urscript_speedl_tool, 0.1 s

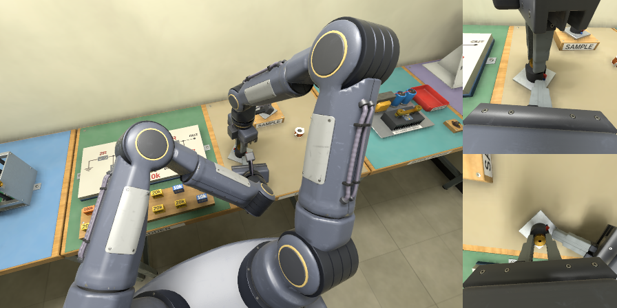R 33 636 471, -1 100 0, 48 0 -88, 22. L 48 668 434, -10 49 87, 99 1 11, 0. Camera 691, 0 82 57, 100 0 0

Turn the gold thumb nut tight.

speedl(in_tool([0.001, 0.000, 0.000, 0.01, -0.03, 2.02]), a=5) # right
rq_move(233) # right
speedl(in_tool([0.000, 0.000, 0.000, 0.00, 0.00, 0.00]), a=5) # left
rq_move(255) # left
